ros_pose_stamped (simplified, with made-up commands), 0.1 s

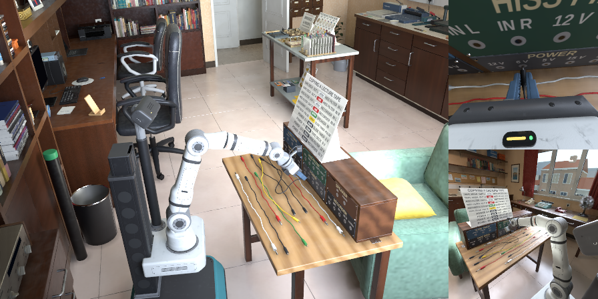R 683 85 801, 64 12 -76, 18 -98 0, 10. Camera 257 -1567 1862, 3 88 -47, 100 -7 -7
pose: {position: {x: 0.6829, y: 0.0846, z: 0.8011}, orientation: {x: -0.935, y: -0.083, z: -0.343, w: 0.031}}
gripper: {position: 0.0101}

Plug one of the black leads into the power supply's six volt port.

pose: {position: {x: 0.6906, y: 0.0858, z: 0.8005}, orientation: {x: -0.935, y: -0.083, z: -0.343, w: 0.031}}
gripper: {position: 0.0000}
